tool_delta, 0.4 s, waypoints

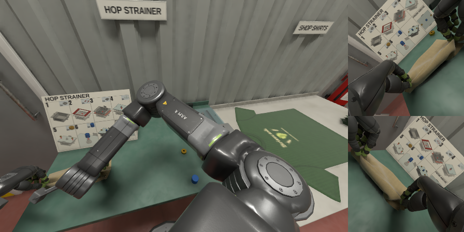R -325 511 236, -6 99 12, -50 -13 86, 0, tips 16 36 125, 22 49 125, 7 51 127, -12 47 121, -28 49 109. L -516 510 187, 0 99 14, 0 14 -99, 0, tips 16 -39 126, 22 -51 126, 7 -50 127, -13 -47 121, -27 -48 109. Base. Head -43 39. Camera 569, 1 64 77, 100 -2 0

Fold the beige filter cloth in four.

R511456525489499500500t504541478i497477489m497486492r500500500l500501500 L511544525511501500501t504457477i496522490m498513493r500500500l500499500 B500500500 E500500
